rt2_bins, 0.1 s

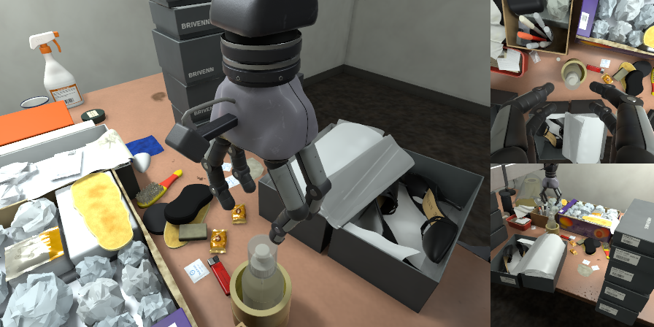R 134 943 261, 0 0 -100, 98 17 0, 53, tips 18 -35 147, 18 34 147, -18 35 147, -18 -35 147. Camera -38 1087 494, 64 -46 -61, -61 -79 -4

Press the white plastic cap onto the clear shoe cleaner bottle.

1 128 128 128 128 128 128 148 128 128 128 128 128 128 128 128 128 128 128 128
